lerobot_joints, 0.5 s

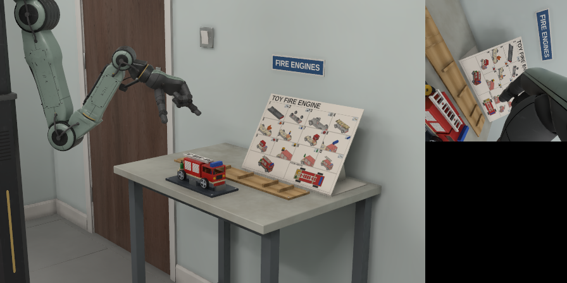R joints 52 5 142 11 -94 -57, 392 -359 244, 4 -61 -79, 100 -1 6, 82, tips 19 -13 147, 20 123 149, 8 53 89, -14 48 80. Torso joints 653. Base. Camera -821 -1955 648, 63 74 -24, 76 -65 0
{"j1.pos": 52.3, "j2.pos": 5.1, "j3.pos": 141.7, "j4.pos": 11.3, "j5.pos": -94.2, "j6.pos": -57.1, "grip.pos": 71, "thumb_x.pos": 19.4, "thumb_y.pos": -13.1, "thumb_z.pos": 147.4, "index_x.pos": 19.7, "index_y.pos": 123.4, "index_z.pos": 148.9, "middle_x.pos": 8.1, "middle_y.pos": 52.8, "middle_z.pos": 89.3, "ring_x.pos": -13.5, "ring_y.pos": 48.3, "ring_z.pos": 79.7, "t1.pos": 652.7, "forward.pos": 0.0, "left.pos": 0.0, "turn_left.pos": 0.0}

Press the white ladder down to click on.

{"done": true}
